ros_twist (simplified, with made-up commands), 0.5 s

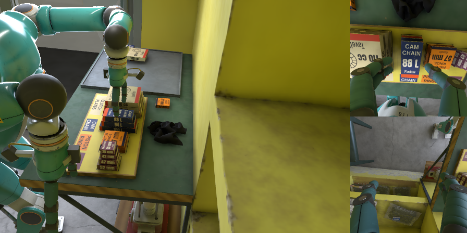R 340 -523 164, 0 0 -100, 0 100 0, 126, tips 0 -75 146, 12 74 147, -12 74 147. L 430 -87 102, 1 0 -100, -11 -99 0, 68, tips 0 43 146, 12 -42 147, -12 -42 147. Base. Camera 480 -931 654, 14 81 -57, 99 -11 9

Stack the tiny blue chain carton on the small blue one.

right_twist: {linear: {x: 0.000, y: 0.000, z: 0.000}, angular: {x: 0.00, y: 0.00, z: 0.00}}
right_gripper: {position: 0.126}
right_thumb: {thumb_x: 0.000, thumb_y: 0.000, thumb_z: 0.000}
right_index: {index_x: 0.000, index_y: 0.000, index_z: 0.000}
right_middle: {middle_x: 0.000, middle_y: 0.000, middle_z: 0.000}
left_twist: {linear: {x: 0.002, y: 0.202, z: 0.027}, angular: {x: 0.00, y: 0.01, z: 0.44}}
left_gripper: {position: 0.099}
left_thumb: {thumb_x: 0.000, thumb_y: 0.013, thumb_z: 0.000}
left_index: {index_x: 0.000, index_y: -0.013, index_z: 0.000}
left_middle: {middle_x: 0.000, middle_y: -0.013, middle_z: 0.000}
cmd_vel: {linear: {x: 0.000, y: 0.000}, angular: {z: 0.000}}
